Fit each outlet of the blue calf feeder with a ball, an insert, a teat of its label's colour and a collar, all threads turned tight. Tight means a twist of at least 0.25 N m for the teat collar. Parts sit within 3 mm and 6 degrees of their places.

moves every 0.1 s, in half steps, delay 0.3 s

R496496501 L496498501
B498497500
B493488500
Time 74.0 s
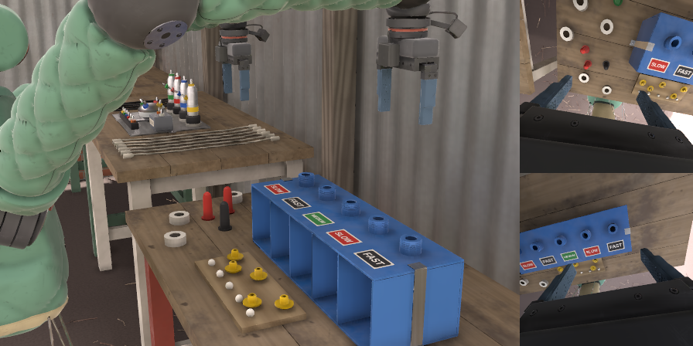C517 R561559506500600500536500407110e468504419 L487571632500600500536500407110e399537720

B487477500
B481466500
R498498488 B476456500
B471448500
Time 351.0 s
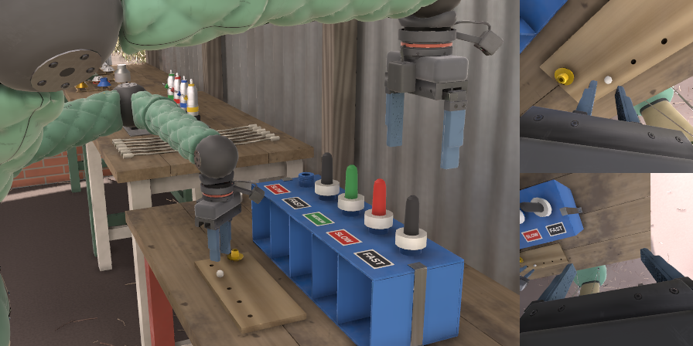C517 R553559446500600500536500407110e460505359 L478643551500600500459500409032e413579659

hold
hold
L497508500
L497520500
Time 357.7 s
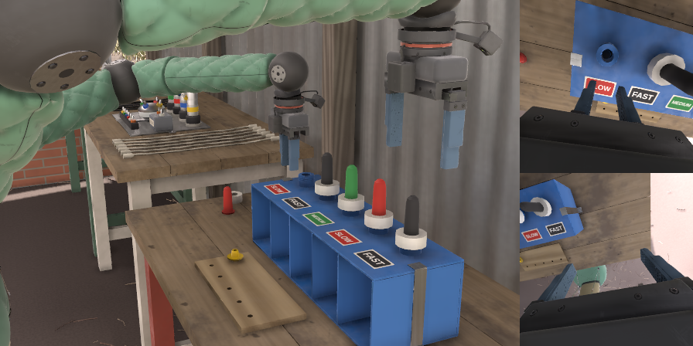C517 R553559446500600500536500407110e459505359 L513607590500600500536500407035e407563660

L422546452
L437562461
L459582474e504538505
L474596487e507540502
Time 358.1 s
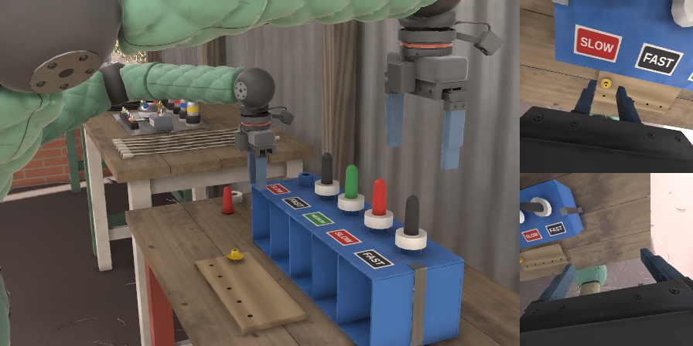C517 R553559446500600500536500407110e459505359 L494614577500600500536500407035e401566663

L482594491
L487578493
L489550496
L492532496
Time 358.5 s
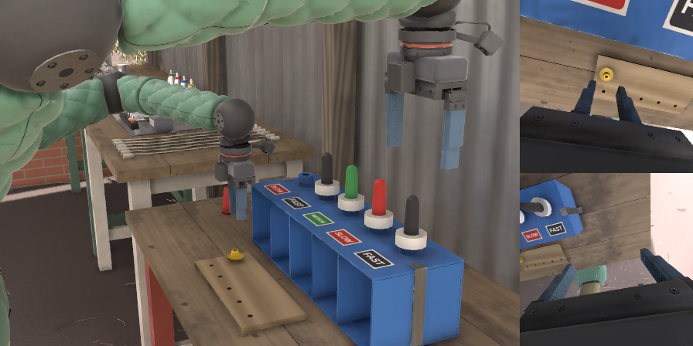C517 R553559446500600500536500407110e460506359 L487633572500600500536500407035e401574665

L496512498
hold
hold
hold
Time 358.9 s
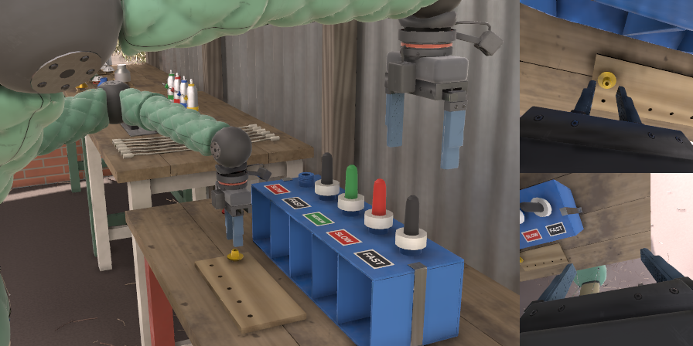C517 R553559446500600500536500407110e459506359 L485643571500600500536500407035e401578665

L498506501
L498516501
L498522501
L498524501
L498518501
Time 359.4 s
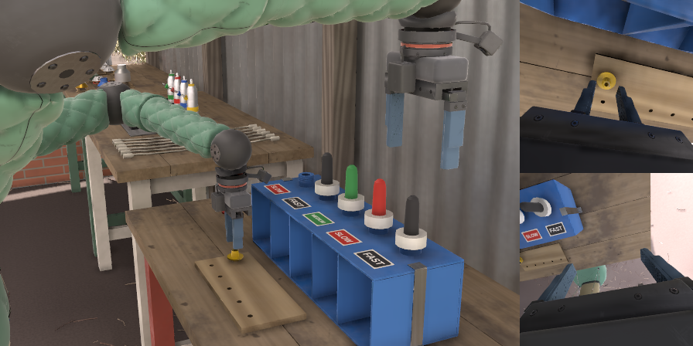C517 R553559446500600500536500407110e460506359 L485644571500600500536500407035e402579665

L497512500
hold
hold
L498498501502500499465
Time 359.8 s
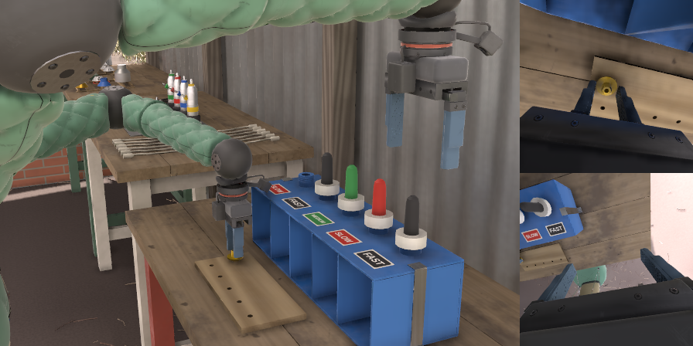C517 R553559446500600500536500407110e460506359 L485649571500600500536500407035e402581665

hold
hold
hold
hold
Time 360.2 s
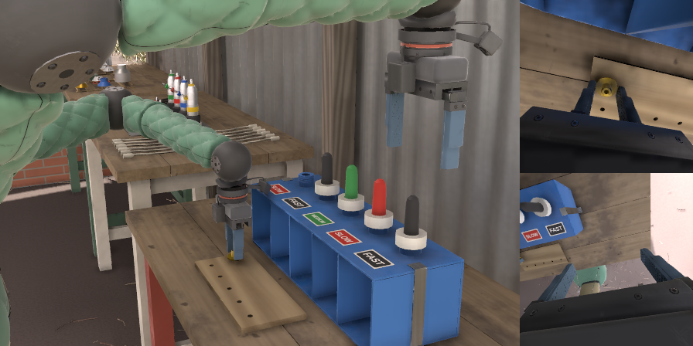C517 R553559446500600500536500407110e459506359 L485650571500600500536500407032e402581665

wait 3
L498484501
L498468501e503486497
L500442503e503472495
L500420503e499468498
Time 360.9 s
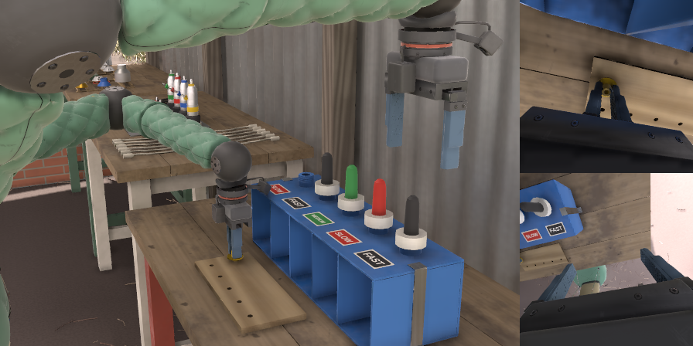C517 R553559446500600500536500407110e460506359 L485650571500600500536500407015e402581665

L504402505e502460493
L505396506e502458493
L509398508498500501500e504462492
L514404511e505464491
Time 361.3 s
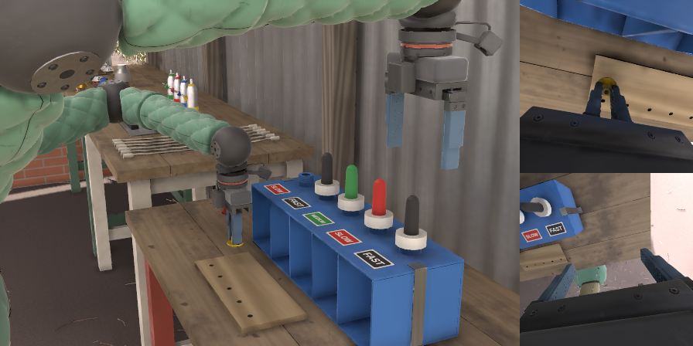C517 R553559446500600500536500407110e459505359 L486636572500600500536500407015e401573665

L532420523
L549442535
L566458547
L578468555e533496481
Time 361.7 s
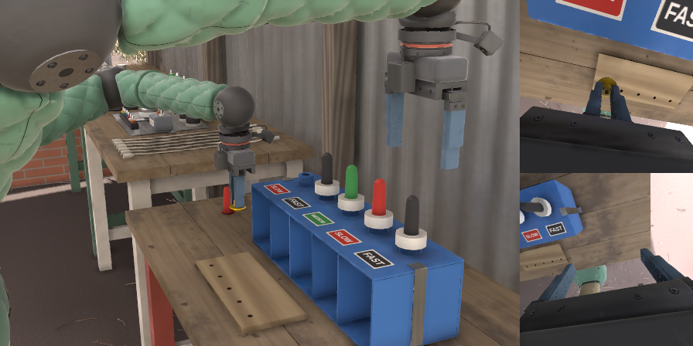C517 R553559446500600500536500407110e460505359 L489616573500600500536500407015e401565663

L584472558e536494478
L582472557e539494476
L581478555e541500474
L580486554e543502473
